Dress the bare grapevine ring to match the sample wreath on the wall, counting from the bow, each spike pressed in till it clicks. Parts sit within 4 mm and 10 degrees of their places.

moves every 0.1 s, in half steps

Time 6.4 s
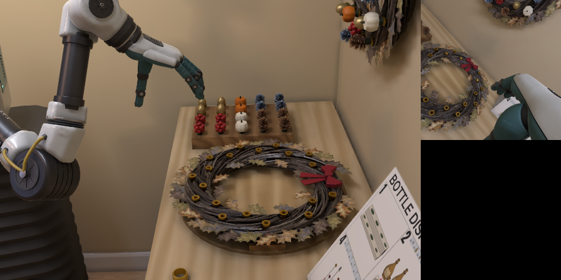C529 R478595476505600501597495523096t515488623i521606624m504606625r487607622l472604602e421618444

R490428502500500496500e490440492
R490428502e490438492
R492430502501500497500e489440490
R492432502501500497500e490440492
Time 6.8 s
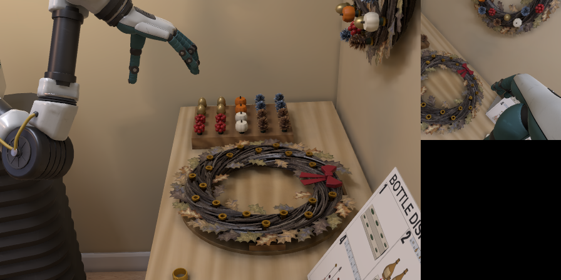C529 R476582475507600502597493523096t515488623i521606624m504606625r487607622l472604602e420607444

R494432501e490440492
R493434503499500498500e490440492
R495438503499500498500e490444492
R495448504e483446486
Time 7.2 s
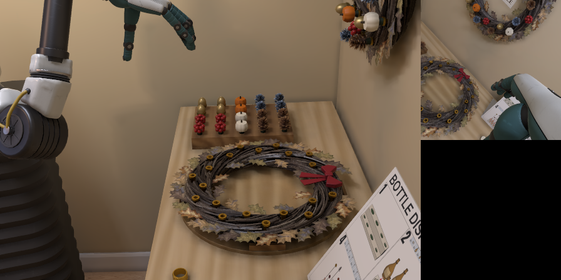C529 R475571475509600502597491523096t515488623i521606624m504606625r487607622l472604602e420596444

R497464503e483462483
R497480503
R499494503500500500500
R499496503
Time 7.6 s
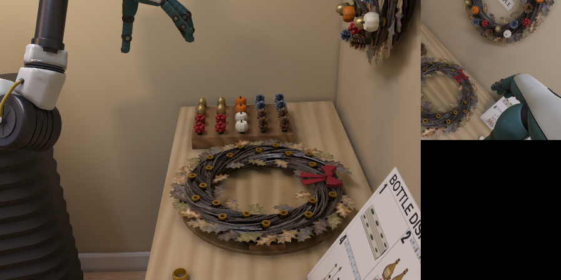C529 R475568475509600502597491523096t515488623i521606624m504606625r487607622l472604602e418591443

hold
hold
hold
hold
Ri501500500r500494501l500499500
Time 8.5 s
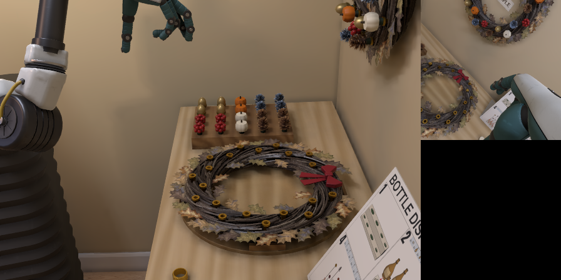C529 R475568475509600502597491523096t515488623i523605624m506606625r490542588l477545593e418591443

Rr502492471l503482460
Rl500499479
Rl501500496
R500496504r500501496l501501496
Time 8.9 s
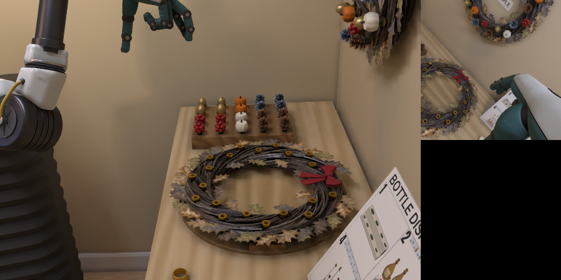C529 R475568475509600502597491523096t515488623i524605624m506606625r490539570l479538562e418591443

R502504510500498500500
R507520519500492500500l500501498
R512542532499484498500
R517562545499478498500
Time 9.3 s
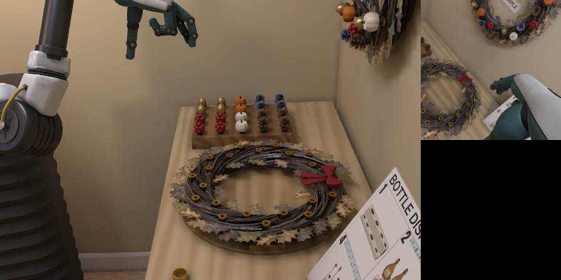C529 R477573479509600502595491530096t515488623i524605624m506606625r490540567l479539560e417594444

R517580556499474498500
R514596564501470497500
R510608568503466497500
R503614567504466494500
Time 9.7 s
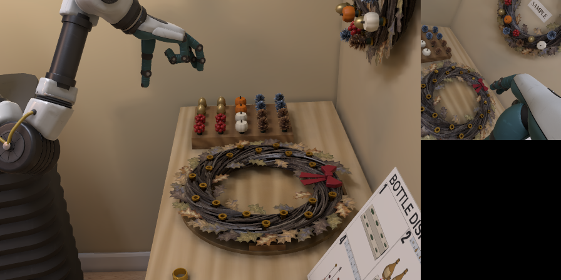C529 R480592490510599505587489548096t515488623i524605624m506606625r490540567l479539560e413607448

R494614567506468493500
R485610562506472493500
R480602556506476493500
R478590548506480493500
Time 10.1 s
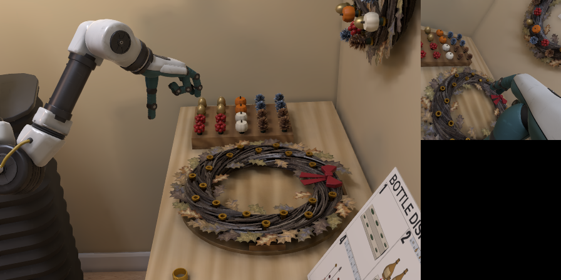C529 R477613501513599511577484562096t515488623i524605624m506606625r490540567l479539560e402621453

R478572539506484493500
R480554529504488494500
R485536520
R490518511502496499500
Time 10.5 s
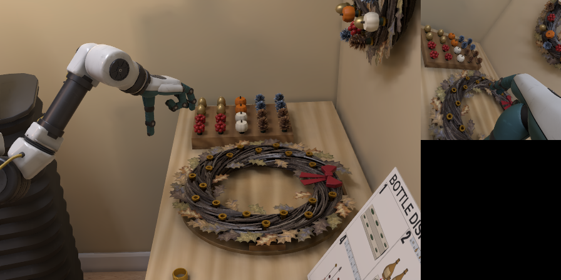C529 R474623506515598514572480567096t515488623i524605624m506606625r490540567l479539560e393628456

R496504506
hold
hold
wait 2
R498494505
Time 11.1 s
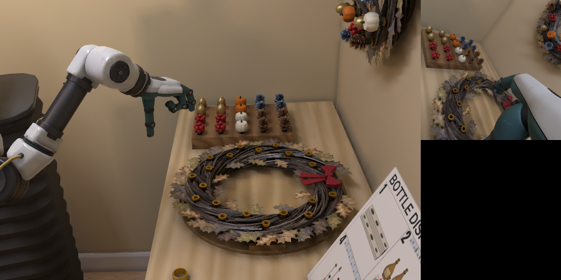C529 R474624506515598514571479567096t515488623i524605624m506606625r490540567l479539560e392628456

hold
hold
hold
R513512529496494502500t500509501i500488501m500491500
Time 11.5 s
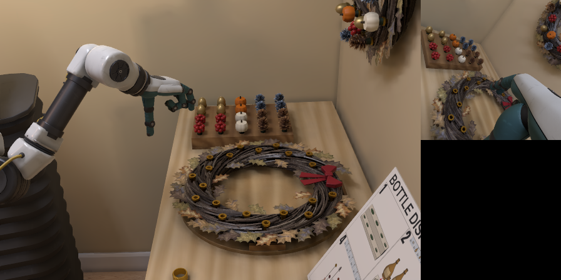C529 R474623507515598514571480567096t515488623i524605624m506606625r490540567l479539560e392628457

R531530556494488505500t500512501i500485501m500488500
R545546587492484506500t500512501i500487500m500488500
R551552600492482506500t500512500i500489500m500488500
R551556606492482506500t500513500i500488500m500488500
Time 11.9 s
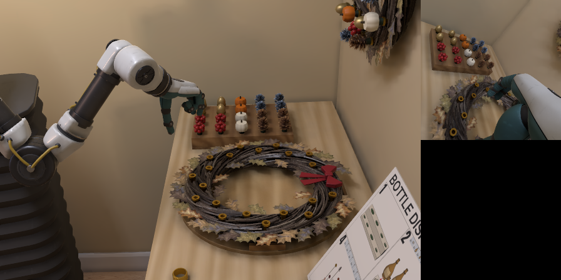C529 R482633522509599511564485575070t515503624i524587625m506590625r490540567l479539560e399635486

R550556603490482507500t500513500i500487500m500488500
R549556601489482505500t500512500i500488500m500488500
R549556601491482504500t500511500i500495500m500488500
R552556602491484504500t500509500i500495500m500495500
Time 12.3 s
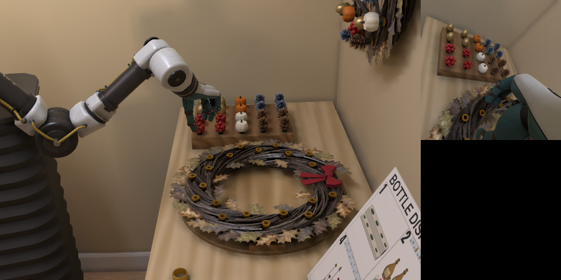C529 R491644541504600506555493583042t515518624i524574625m506575625r490540567l479539560e406630510

R549554596491484504500t500502500i500497500m500495500
R541546584490484502500t500502500m500497500
R532534564490484502500t500503499i500498499m500496499r500500499
R519518537494490501500t501513498i499493499m500493498r500500497l500500498
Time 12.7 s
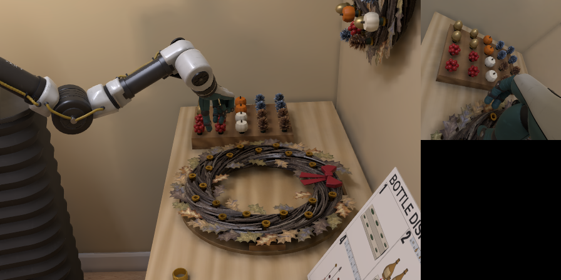C529 R499653556500600500546500589034t515522624i524571625m506571625r490540566l479539560e413621522

Rt500503500i500498500m500498500r500500499l500500499
Rt501509498i499495499m500495499r500500498l500500498
Rt499494501i500504501m500503501r500500501l500500501
hold
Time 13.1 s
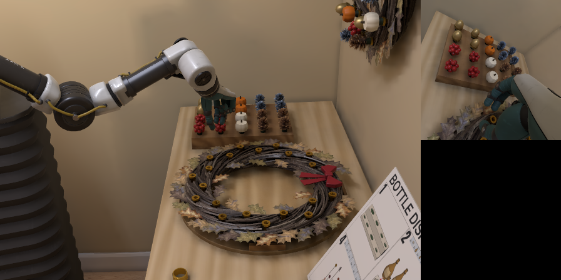C529 R499653556500600500545500589026t515527623i523569625m506569625r490540565l479539558e414619523

Ri501504501
hold
hold
R497498499
hold
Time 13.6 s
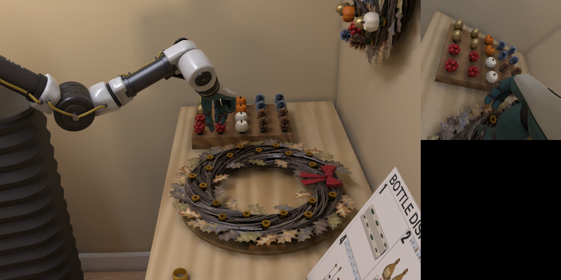C529 R499653556500600500545500589034t515522624i524571626m506571625r490540566l479539559e414619522

hold
hold
B501500501
B505503509
B514510524
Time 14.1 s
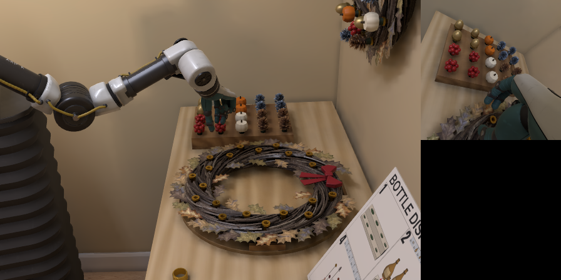C529 R499653557500600500545500589034t515522624i524571626m506571625r490540566l479539559e415619523

B524517540
B533523554
B538527563
B540529568
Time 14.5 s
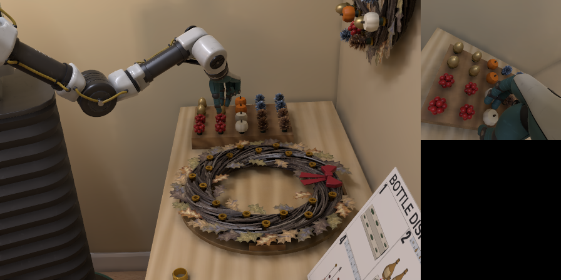C529 R505653591500600500532500595034t515522624i524571626m506571625r490540566l479539559e426619545

B538527565
R494494496 B533523557
B527519546
B517512529
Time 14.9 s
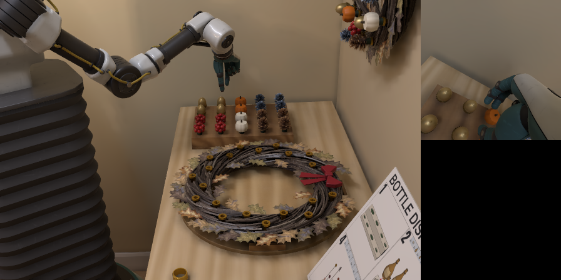C529 R506653630500600500515500599034t515522624i524571626m506571625r490540566l479539559e434620570

hold
hold
hold
hold
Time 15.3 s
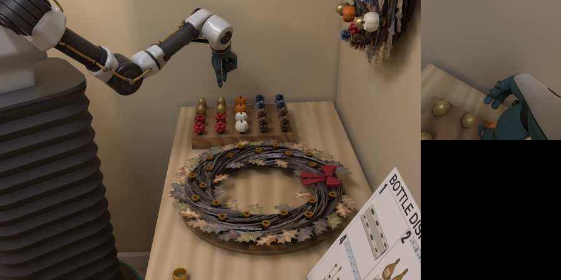C529 R504653634501600500513500599034t515522624i524571626m506571625r490540566l479539559e435620574

hold
hold
hold
hold
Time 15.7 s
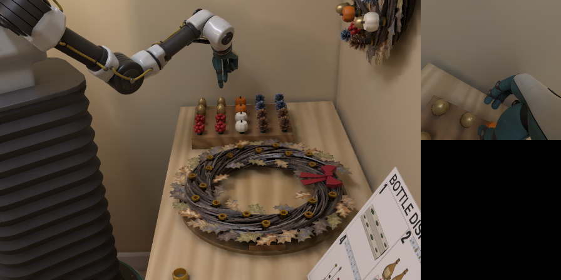C529 R505653634500600500513500599034t515522624i524571626m506571625r490540566l479539559e436619574

hold
hold
hold
R496500502
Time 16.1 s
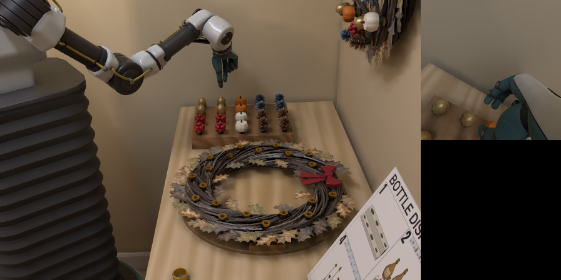C529 R505653634500600500513500599034t515522624i524571626m506571625r490540566l479539559e436620574

R493518503
R487540506500498500500
R488556503
R492558502
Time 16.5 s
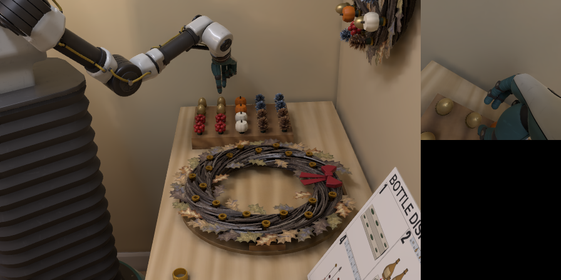C529 R503660635500600500512500599034t515522624i524571626m506571625r490540566l479539559e434621574

R497554499
R498546501
R498536501
R496526502
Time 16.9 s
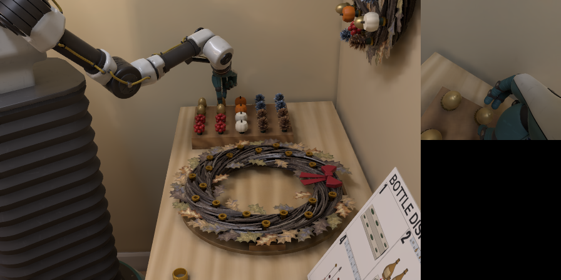C529 R503669635500600500512500599034t515522624i524571626m506571625r490540566l479539559e434622573

hold
hold
hold
hold
R498498501
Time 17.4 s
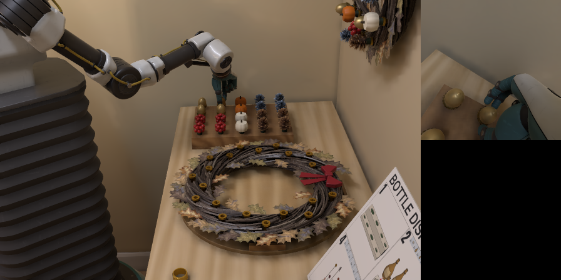C529 R503671635500600500512500599034t515522624i524571626m506571625r490540566l479539559e434622572

Rt500511500i500489500m500489500
Rt501509499i499496499m500497499
Rt500504500i500496500m500497500
R497496499t501506499i499496499m500497499
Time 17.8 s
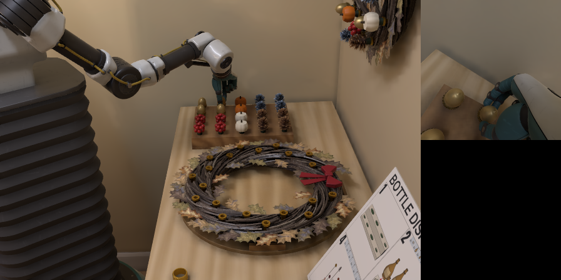C529 R503672635500600500512500599024t515528624i524567625m506567625r490540566l479539559e434622572

Rt502518495i499488497m500489497r500500498l500500498
Rt503530488i498482494m500483493r500500497l501500497
R498480501t504534486i497482494m499484493
R498448501t504534486i497482494m499483493r500500497l501501497
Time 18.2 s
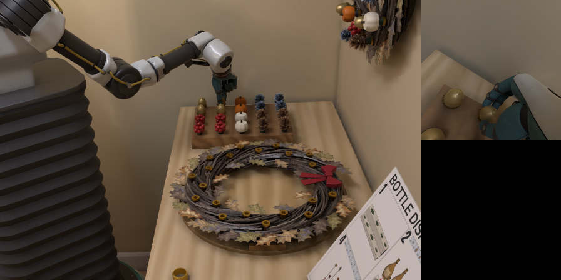C529 R504670634500600500513500599019t515530624i524564625m506565625r490540563l479539557e434622572

R500414496500504500500r500500497
R503394483500510500500l500500498
R509402458500518500500r500500497l500500498
R521424426500522500500t504531487i497483494m500484493l500500498
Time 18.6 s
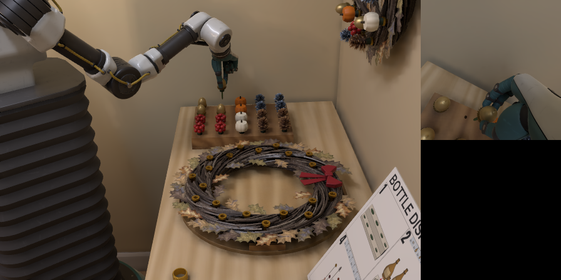C529 R505652630501600500520500598019t515530624i525563626m506564625r491540560l479540554e434622572

R530456402498524501500t503530487i497484494m500485493r500501497l500501498
R537478390499524503500t503529488l500501498
R536492387501526502500t503528489i497485495
R536498387500526500500m499486494r499501499l500501499
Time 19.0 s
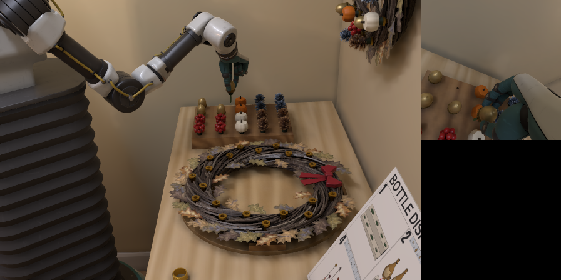C529 R512649609500600500536500593019t515530624i525563626m507564625r491541557l479541552e437627560

R534500387500526500500
R536498387498524501500
R536498387498524501500t503526490r500501499
R536498387500524500500i497486495
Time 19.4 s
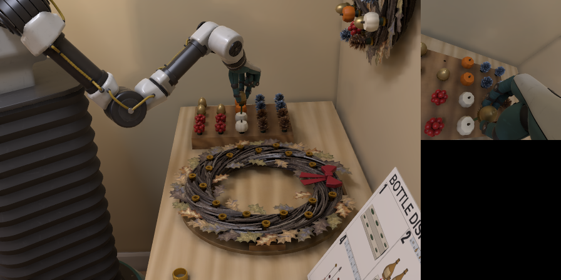C529 R520649588500600500550500586019t515530624i525563626m506564625r490542556l478542551e441630541

R535500385500526500500r500501499
R536498384499526498500r500501499
R536498387499526498500
R536498388500524500500
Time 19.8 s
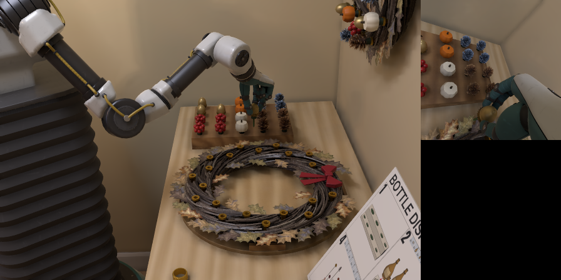C529 R527649566500600500564500577019t515530624i525563626m506564625r490543556l478542551e444628521

R536498387500524500500
R536496387500524500500
R535498385499526498500
R536498387500526500500
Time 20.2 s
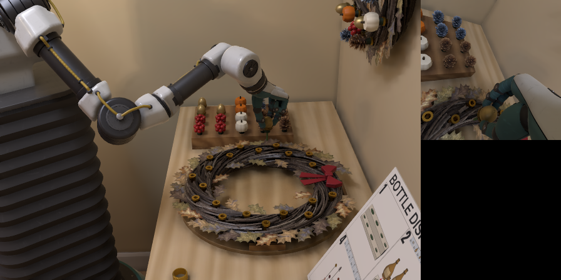C529 R535650544500600500576500565019t515530624i525563626m506564625r490543556l478542551e445621502

R536498387500526500500
R536496387499526498500
R536498387499524498500
R536498387499524498500
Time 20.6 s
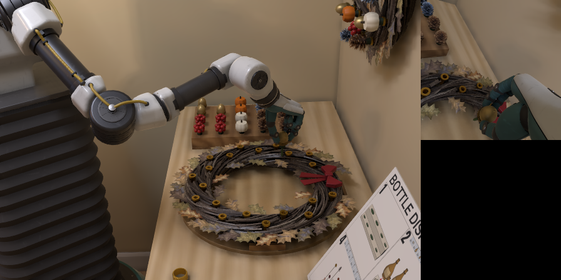C529 R542650523500600500585500552019t515530624i525563626m506564625r490543556l478542551e445612489

R536498387500526500500
R536498387500526500500
R536498388500526500500
R535500391499524498500
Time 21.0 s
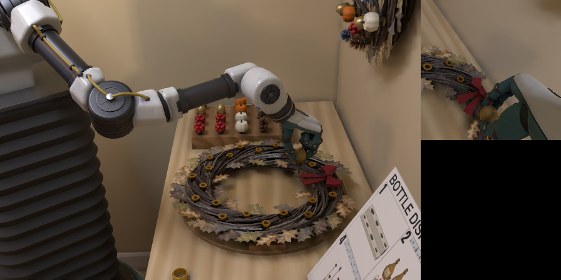C529 R550650501500600501593500537019t515530624i525563626m506564625r490543556l478542551e447605483

R529506405497524499500
R523512426497526499500
R513514452498520501500
R504508480500512500500
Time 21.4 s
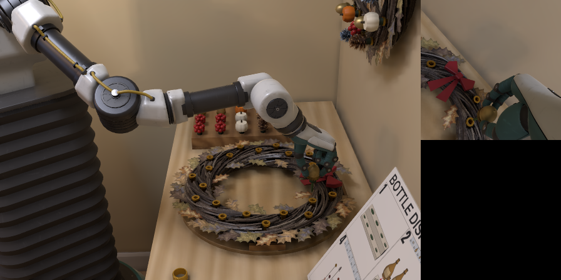C529 R554653488500600500597500523019t515530624i525563626m506564625r490543556l478542551e450603485

R498500496
Rt504527490i497485495
hold
hold
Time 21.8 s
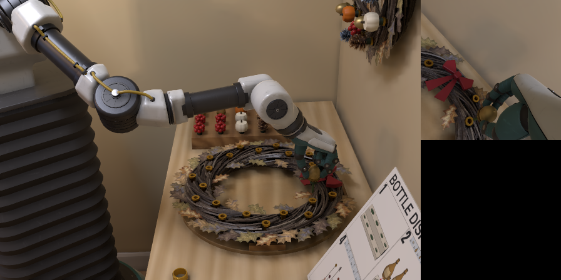C529 R554653488500600500597500522019t515530624i524564626m506564625r490543556l478542551e450603486

hold
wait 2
R495494503
hold
hold
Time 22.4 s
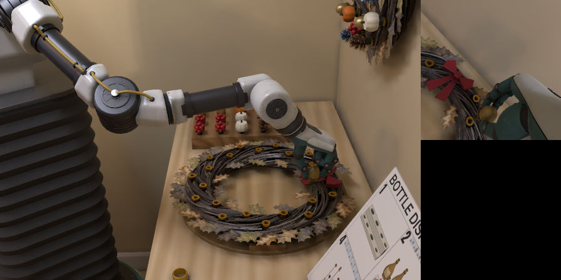C529 R554653488500600500597500522019t515530624i524564626m506564625r490543556l478542551e450603485

hold
R499512503
R501526502
R499538503
R499536503
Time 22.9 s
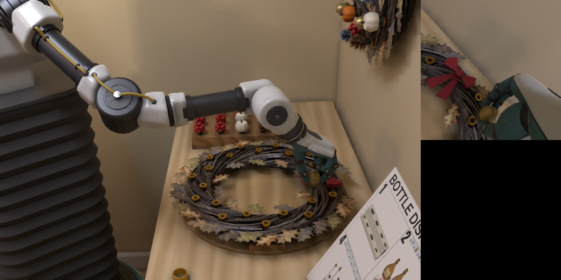C529 R554657488500600500597500523019t515530624i524564626m506564625r490543556l478542551e451605488

R497538503
R496538502
R496536502
R496530502
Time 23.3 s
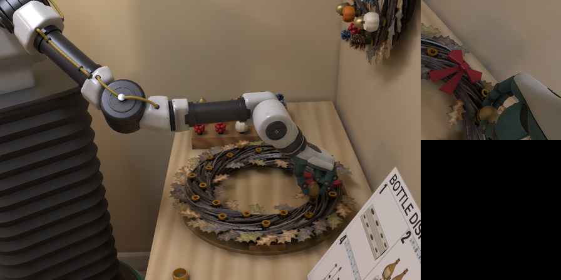C529 R554665488500600500597500522019t515530624i524563626m506564625r490543556l478542551e452607492

R496522502
R496526502
R496526502
R496524502t503530488
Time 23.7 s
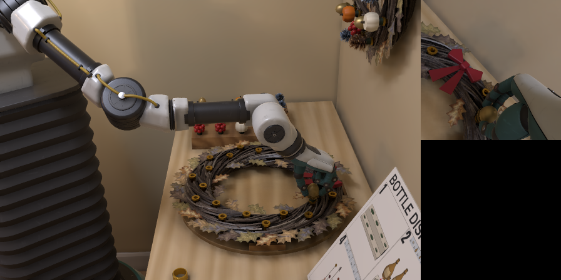C529 R554666488501600500597499523019t515529624i524563625m506563625r490543556l478542551e453607494

R496512502499500503500t503532487i497484494m500486494
R496500502t503533486m499485493
R496494502t504534486i497483494
R497490503
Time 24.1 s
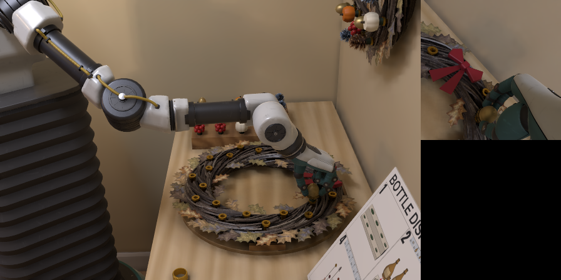C529 R554665488500600500597500523019t515529624i524563625m505563625r490543556l478542551e452607493

R496488502m500485493
Rt504533486
R496490502t503531487i497484494m501486494
Rt503529488m500487494
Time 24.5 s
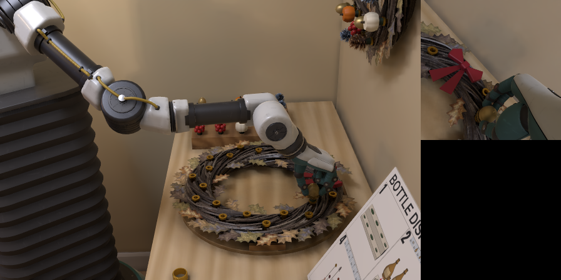C529 R555665488500600500597500523019t516530624i525563626m506563625r490543556l478542551e452608492

Rt503528489i497485494m500487494
Rt501515496i498492498m500493498
R496496502t500501500i499500500m500499500
Rt500498500i500502500m500502500
R496496502t500496500i500504500m500504500
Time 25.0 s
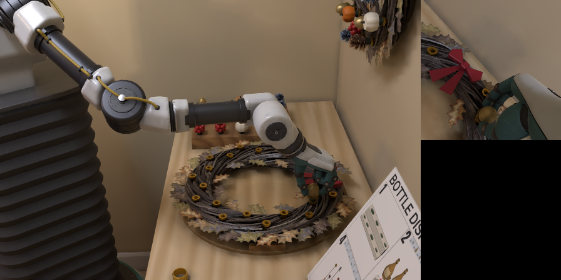C529 R555665488500600500597500523022t515527625i524564626m505564626r490543556l478542551e452608492

R495480504t500494499i500508499m500509499r500499502l500499501
R493450510500498500500t500494500m500507500r500497503l500500503
R487438533500496500500t500497500i499504500m501504500r500498506l501498505
R477450570500492500500r500499504l500499503
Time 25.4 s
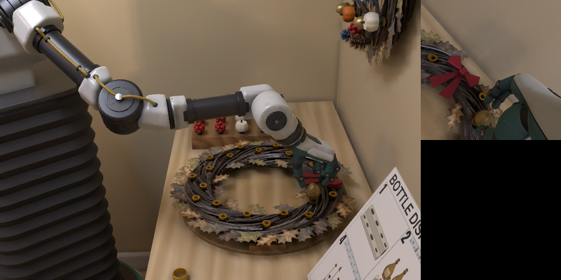C529 R554658490500600499597500524036t515521624i524572625m506572625r490540559l478541554e450606488

R467476606500488500500r500500503l501497504
R466488622500486500500r500501504
R465496624501486502500l501499503
R467498623501488502500r500500502
